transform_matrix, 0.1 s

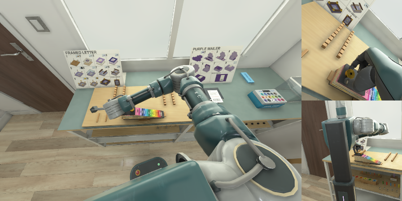R 473 47 895, 0 0 -100, 97 -25 0, 11, tips 14 28 125, 16 64 126, 7 45 69, -10 42 62, -21 40 56. Base. Head -18 56. Camera 121 -25 1467, 53 -17 -83, -31 -95 0
matrix: 0.255 0.967 -0.002 0.473 0.967 -0.255 0.000 0.047 -0.001 -0.002 -1.000 0.895; gripper: 0.011; thumb: 0.014 0.028 0.125; index: 0.016 0.064 0.126; middle: 0.007 0.045 0.069; ring: -0.010 0.042 0.062; little: -0.021 0.040 0.056
base: 0.000 0.000 0.000
head: -0.319 0.977

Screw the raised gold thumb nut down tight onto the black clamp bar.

matrix: 0.255 0.967 -0.002 0.473 0.967 -0.255 0.000 0.048 -0.001 -0.002 -1.000 0.896; gripper: 0.017; thumb: 0.014 0.024 0.125; index: 0.015 0.069 0.126; middle: 0.007 0.045 0.068
